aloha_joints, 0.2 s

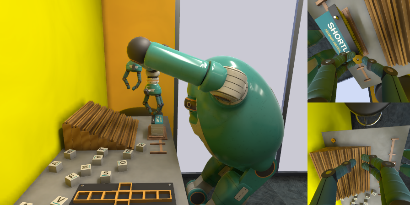R joints 126 93 -75 124 106 -92 -117, 435 -264 203, 17 -1 -99, -98 5 -17, 11, tips 0 -15 145, 12 13 146, -12 14 146. L joints 138 23 -88 104 -71 74 75, 322 -119 99, 0 1 -100, 84 -54 -1, 14, tips 0 16 144, 12 -15 146, -12 -15 145. Torso joints 383. Base. Camera 378 946 414, -5 -97 -24, -100 6 -1
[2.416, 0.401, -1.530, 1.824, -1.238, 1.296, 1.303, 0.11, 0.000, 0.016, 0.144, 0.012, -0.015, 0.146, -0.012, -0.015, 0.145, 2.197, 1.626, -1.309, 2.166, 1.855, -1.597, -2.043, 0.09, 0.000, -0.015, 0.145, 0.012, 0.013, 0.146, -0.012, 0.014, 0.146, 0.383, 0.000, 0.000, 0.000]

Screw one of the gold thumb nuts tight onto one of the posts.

[2.371, 0.395, -1.482, 1.828, -1.281, 1.346, 0.874, 0.00, 0.000, 0.001, 0.138, 0.012, -0.002, 0.141, -0.012, -0.002, 0.141, 2.197, 1.627, -1.309, 2.167, 1.855, -1.597, -2.042, 0.09, 0.000, -0.014, 0.145, 0.012, 0.013, 0.146, -0.012, 0.014, 0.146, 0.383, 0.000, 0.000, 0.000]
